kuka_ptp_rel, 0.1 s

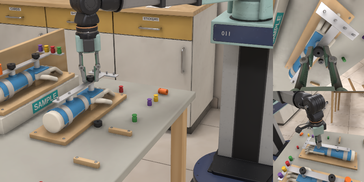R joints 30 91 127 128 0 -91 -65, 670 -357 97, 0 0 -100, -58 82 0, 24. Torso joints 615. Camera 1678 292 516, -84 -41 -37, -43 90 -2

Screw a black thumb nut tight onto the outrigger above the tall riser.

PTP_REL {A1 -0.01, A2 0.00, A3 0.1, A4 0.1, A5 -0.03, A6 -0.01, A7 11.70}
GRIP(0.0)
